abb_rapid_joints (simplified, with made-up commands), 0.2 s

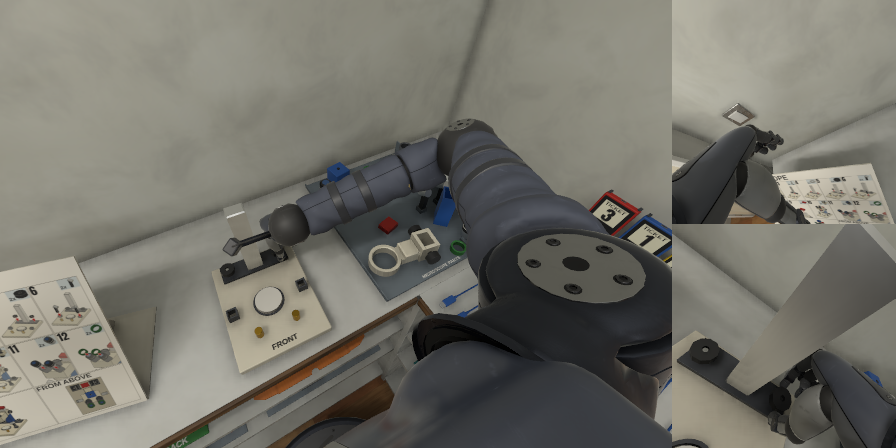R joints 67 50 -99 111 26 -69 94, 518 -209 48, 0 2 -100, 97 -23 0, 20, tips 14 23 124, 16 70 125, 7 45 69, -10 42 62, -22 41 56. L joints 103 47 -70 104 75 -96 54, 550 200 443, 0 0 -100, -100 0 0, 96, tips 15 12 123, 21 -106 124, 4 -106 125, -13 -107 122, -28 -104 102. Torso joints 738. Base. Head -40 50. Camera 109 -49 644, 49 -41 -77, -64 -76 0
T_ROB_R: MoveAbsJ [67.3,49.6,-98.9,111.4,26.4,-69.1,94.3], v10, fine, tool0;
T_ROB_R: g_MoveTo 20.0;
T_ROB_R: Set_thumb [14.2,22.6,124.4];
T_ROB_R: Set_index [15.9,70.5,125.4];
T_ROB_R: Set_middle [6.5,44.8,69.4];
T_ROB_R: Set_ring [-9.9,42.1,62.3];
T_ROB_R: Set_little [-22.0,40.9,55.8];
T_ROB_L: MoveAbsJ [103.2,46.8,-70.3,104.0,74.8,-95.6,53.7], v10, fine, tool0;
T_ROB_L: g_MoveTo 96.0;
T_ROB_L: Set_thumb [15.1,12.0,123.1];
T_ROB_L: Set_index [21.1,-105.7,124.2];
T_ROB_L: Set_middle [4.0,-106.2,125.3];
T_ROB_L: Set_ring [-12.5,-106.9,121.6];
T_ROB_L: Set_little [-28.1,-104.4,102.2];
Set_torso [737.8];
Set_base [0.0,0.0,0.0];
Set_head [-40.1,50.4];

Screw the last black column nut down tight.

T_ROB_R: MoveAbsJ [67.3,49.6,-98.8,111.4,26.5,-69.2,94.3], v10, fine, tool0;
T_ROB_R: g_MoveTo 14.4;
T_ROB_R: Set_thumb [-0.8,27.7,124.4];
T_ROB_R: Set_index [29.9,65.5,125.4];
T_ROB_R: Set_middle [6.5,44.7,69.4];
T_ROB_R: Set_ring [-9.9,42.1,61.5];
T_ROB_R: Set_little [-21.8,40.9,55.9];
Set_head [-40.1,50.2];
